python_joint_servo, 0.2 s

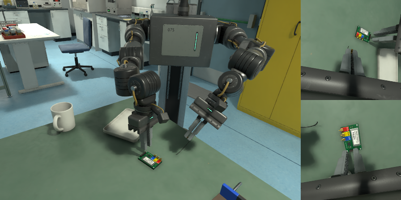R joints 77 -5 4 20 -48 -93 -3, 745 -147 52, 9 5 -99, 81 -58 4, 13. L joints 86 6 -75 46 -63 4 -80, 732 -7 88, 28 -56 -78, -51 -77 37, 3. Torso joints 620. Camera 1261 -120 496, -88 -3 -47, -5 100 3
right.servo_j([1.344, -0.079, 0.070, 0.352, -0.839, -1.622, -0.059])
right.gripper.move(0.013)
left.servo_j([1.505, 0.103, -1.311, 0.801, -1.092, 0.066, -1.388])
left.gripper.move(0.003)
torso.move(0.620)

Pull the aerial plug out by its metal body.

right.servo_j([1.348, -0.066, 0.088, 0.326, -0.789, -1.585, -0.100])
right.gripper.move(0.046)
left.gripper.move(0.000)
